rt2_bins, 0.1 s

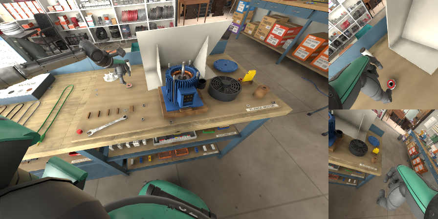R 381 -332 275, 1 1 -100, 99 17 1, 11, tips 18 29 106, 17 66 108, 7 43 74, -10 40 66, -22 39 60. L 543 427 59, 3 -12 -99, -97 -26 1, 42, tips 15 -8 119, 15 -87 122, 6 -44 74, -10 -40 66, -21 -39 60. Base. Head 21 43. Camera 139 30 412, 58 26 -77, 36 -93 -5

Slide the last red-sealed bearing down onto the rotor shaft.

0 128 128 128 128 128 128 226 128 128 128 128 128 128 128 128 128 128 128 128 128 128 128 128 128 128 128 128 128 179 128 127 127 128 130 127 128 128 128 128 128 128 128 128 128 128 128 128 128 128
